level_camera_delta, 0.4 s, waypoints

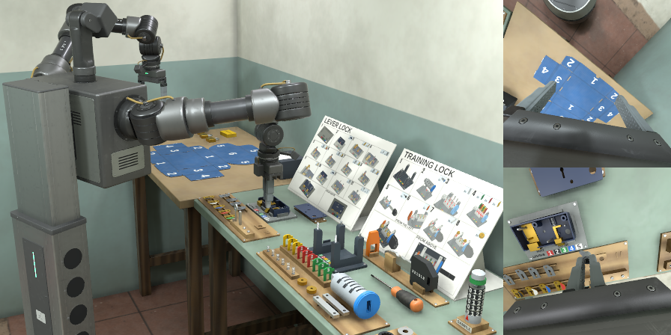R 52 718 1880, 0 100 0, 41 0 -91, 10. L -380 520 2409, 0 100 0, -77 0 64, 110. Base. Camera 1609, 0 31 95, 100 0 0

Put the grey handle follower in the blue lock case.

R528512551500500500495 L500501501500500500500 B500500500
